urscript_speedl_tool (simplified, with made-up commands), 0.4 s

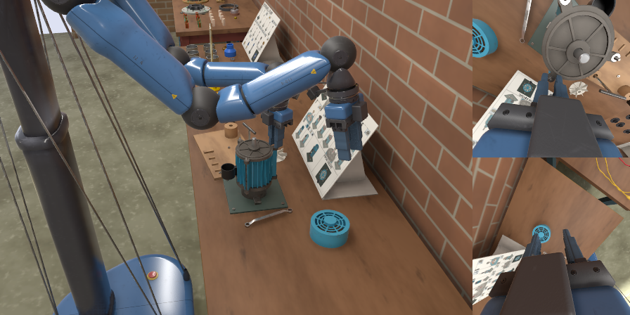R 252 540 848, 20 97 -17, -64 0 -77, 46. L 109 710 1170, 0 100 0, -60 0 80, 15. Base. Camera 906, -1 55 84, 100 2 0

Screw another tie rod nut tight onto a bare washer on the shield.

right: speedl(in_tool([0.000, 0.000, 0.000, 0.00, 0.00, 0.00]), a=5)
right: rq_move(129)
left: speedl(in_tool([-0.005, 0.049, -0.057, 0.00, 0.00, -0.49]), a=5)
left: rq_move(200)
set_base([0.000, 0.000, 0.000])
